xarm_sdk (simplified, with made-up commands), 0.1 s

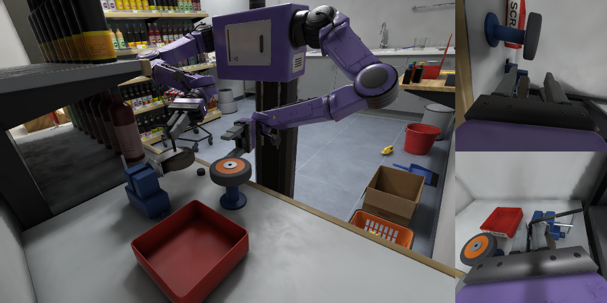R 584 52 1045, 91 23 -34, 24 -97 0, 12. L 485 155 982, 100 7 0, 0 0 100, 56. Base. Camera 912 505 1252, -69 -57 -45, -60 79 -8
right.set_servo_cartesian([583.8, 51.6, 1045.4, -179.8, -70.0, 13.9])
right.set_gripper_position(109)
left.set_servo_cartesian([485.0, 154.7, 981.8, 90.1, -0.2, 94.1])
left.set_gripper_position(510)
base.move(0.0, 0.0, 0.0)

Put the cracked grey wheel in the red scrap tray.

right.set_servo_cartesian([583.2, 48.8, 1076.7, -180.1, -70.0, 14.1])
right.set_gripper_position(0)
left.set_servo_cartesian([488.0, 138.5, 979.6, 90.2, -0.2, 94.4])
base.move(-0.1, 0.0, 0.0)
